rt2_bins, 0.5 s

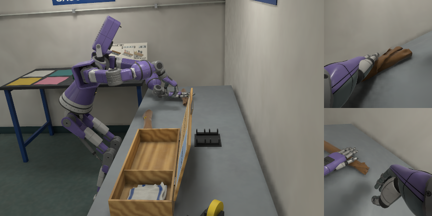R 621 -200 974, -14 5 -99, 99 9 -14, 20, tips 15 29 124, 21 64 125, 4 64 125, -12 65 121. L 700 -19 832, 53 -8 -84, -84 -16 -52, 29, tips 56 -105 73, 27 -143 96, 5 -154 102, -17 -144 99. Base. Camera 794 -2087 1628, -12 92 -37, 99 10 -6

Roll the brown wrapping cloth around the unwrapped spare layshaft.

0 128 128 128 128 128 128 201 128 128 128 128 128 128 128 128 128 128 128 128 150 130 129 128 128 128 175 128 128 128 128 128 128 128 128 128 129 126 126 128 128 128
